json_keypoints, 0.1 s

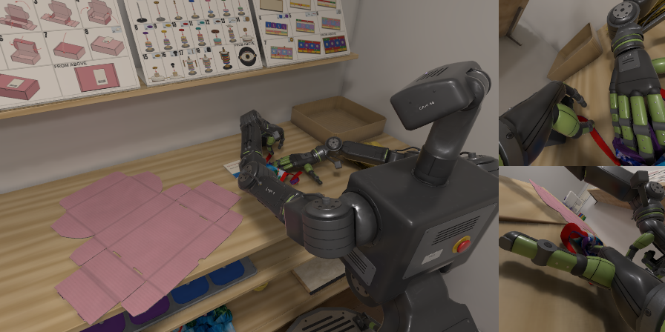R 549 -14 714, 9 45 -89, 16 87 46, 96, tips 122 2 32, 24 130 111, 5 141 113, -15 130 111, -33 116 94. L 664 -11 799, 12 -18 -98, -35 91 -21, 16, tips 21 -20 124, 21 -65 125, 6 -38 67, -10 -38 58, -21 -38 55. Base. Camera -291 546 1466, 75 -34 -57, -40 -91 2
{"right": {"points": [538.1, -68.3, 820.6, 539.3, -65.0, 687.3, 558.1, 36.4, 740.5], "thumb": [122.2, 1.5, 32.1], "index": [23.7, 129.7, 110.9], "middle": [4.9, 140.5, 113.4], "ring": [-15.1, 129.9, 110.6], "little": [-33.0, 115.6, 93.5]}, "left": {"points": [648.9, 10.1, 915.8, 657.5, 5.6, 794.9, 670.1, -27.6, 802.5], "thumb": [20.5, -20.1, 124.4], "index": [20.6, -64.7, 125.3], "middle": [5.5, -38.2, 67.2], "ring": [-10.1, -37.6, 58.4], "little": [-21.2, -37.5, 54.8]}, "base": [0.0, 0.0, 0.000]}

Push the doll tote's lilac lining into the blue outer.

{"right": {"points": [538.5, -67.3, 818.4, 539.0, -66.0, 685.1, 558.3, 36.1, 736.7], "thumb": [122.6, 1.4, 31.4], "index": [23.3, 126.3, 113.6], "middle": [4.0, 139.3, 114.1], "ring": [-15.0, 128.3, 111.7], "little": [-33.1, 115.5, 93.6]}, "left": {"points": [644.6, 19.0, 914.8, 653.3, 19.8, 793.8, 664.5, -14.3, 799.8], "thumb": [20.3, -20.9, 124.5], "index": [20.5, -64.9, 125.4], "middle": [5.5, -38.2, 66.5], "ring": [-10.3, -37.5, 58.5], "little": [-20.1, -36.8, 55.5]}, "base": [-0.1, -0.1, 0.000]}
